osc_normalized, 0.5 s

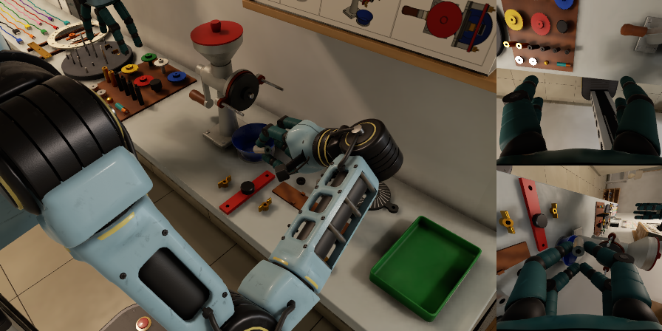R 420 -189 123, 10 89 -45, 5 45 89, 12, tips 19 -15 131, 19 13 131, -19 7 130, -19 -5 131. L 417 253 223, 0 0 -100, 0 -100 0, 112, tips 19 66 131, 19 -66 131, -19 -66 131, -19 66 131. Base. Camera -2 -539 595, 52 51 -69, 64 -76 -8

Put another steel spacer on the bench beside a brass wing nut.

[-0.130, -0.154, -0.144, -0.573, 0.062, -0.005, 1.00, 0.000, 0.000, 0.000, 0.000, 0.007, 0.001, 0.000, 0.000, 0.000, 0.000, -0.007, 0.000, 0.000, 0.000, 0.000, 0.000, 0.000, 0.000, -1.00, 0.000, 0.000, 0.000, 0.000, 0.000, 0.000, 0.000, 0.000, 0.000, 0.000, 0.000, 0.000, 0.000, 0.000, 0.000]
